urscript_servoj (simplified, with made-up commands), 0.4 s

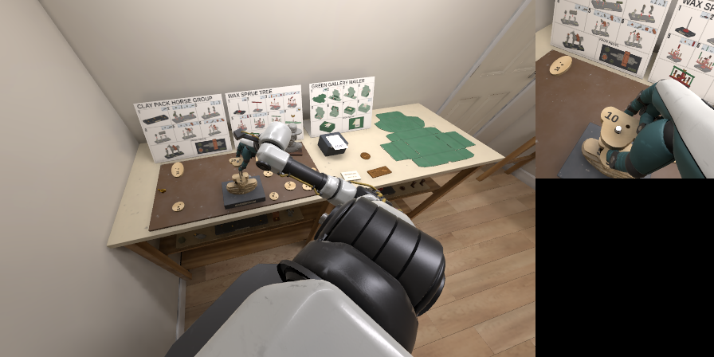R joints -2 48 127 35 -71 65, 459 -323 215, 21 42 -89, 89 -45 0, 27, tips 15 19 124, 14 77 125, 6 44 68, -10 42 60, -21 40 55. Torso joints 446. Base. Head -45 50. Camera 45 -61 694, 45 -45 -77, -71 -71 0
servoj([-0.0288, 0.8378, 2.2176, 0.6194, -1.2375, 1.1280])
rq_move(184)
set_thumb([0.015, 0.019, 0.124])
set_index([0.014, 0.077, 0.125])
set_middle([0.006, 0.044, 0.068])
set_ring([-0.010, 0.042, 0.060])
set_little([-0.021, 0.040, 0.055])
set_torso([0.446])
set_base([0.000, 0.000, 0.0000])
set_head([-0.7871, 0.8714])

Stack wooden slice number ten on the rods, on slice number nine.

servoj([-0.0238, 0.8390, 2.2205, 0.6221, -1.2435, 1.1295])
rq_move(175)
set_thumb([0.015, 0.015, 0.125])
set_index([0.015, 0.081, 0.125])
set_little([-0.022, 0.040, 0.055])
set_head([-0.7857, 0.8716])
